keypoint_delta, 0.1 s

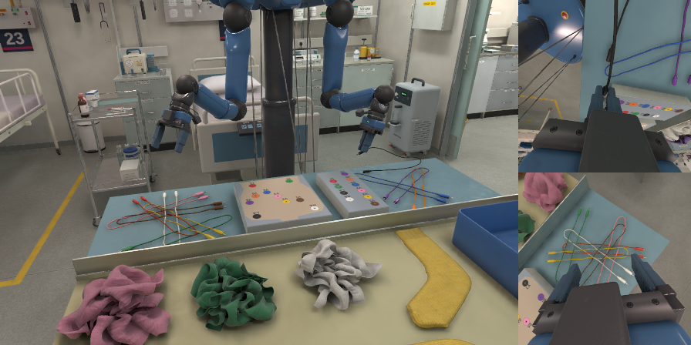R -326 406 1100, -31 80 -52, -86 0 50, 94. L 403 521 1313, -32 94 -14, 27 -6 -96, 10. Base. Camera 630, -1 42 91, 100 3 0

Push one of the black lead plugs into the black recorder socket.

R500500500 L474478479523505505531507485 B500500500
